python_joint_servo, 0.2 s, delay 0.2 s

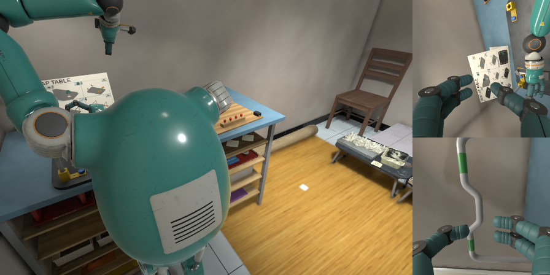R joints 64 23 -52 94 -59 19 -63, 437 218 1057, 4 100 8, 0 8 -100, 32, tips 0 -25 130, 12 24 131, -12 24 130. L joints 145 48 -69 112 -91 100 -105, 400 -3 1316, 78 -1 -62, -58 34 -74, 27, tips 0 23 145, 12 -21 147, -12 -21 147. Torso joints 465. Base. Camera -544 161 1466, 71 -45 -54, -54 -84 -1
right.servo_j([1.116, 0.394, -0.905, 1.645, -1.034, 0.339, -1.107])
right.gripper.move(0.032)
right.move_thumb(0.000, -0.025, 0.130)
right.move_index(0.012, 0.024, 0.131)
right.move_middle(-0.012, 0.024, 0.130)
left.servo_j([2.533, 0.831, -1.209, 1.950, -1.594, 1.744, -1.825])
left.gripper.move(0.027)
left.move_thumb(0.000, 0.023, 0.145)
left.move_index(0.012, -0.021, 0.147)
left.move_middle(-0.012, -0.021, 0.147)
torso.move(0.465)
base.move(0.000, 0.000, 0.000)

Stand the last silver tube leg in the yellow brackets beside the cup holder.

right.servo_j([1.114, 0.395, -0.903, 1.645, -1.033, 0.340, -1.108])
right.move_middle(-0.012, 0.024, 0.131)
left.servo_j([2.533, 0.829, -1.210, 1.948, -1.594, 1.744, -1.825])
base.move(-0.010, -0.021, 0.031)
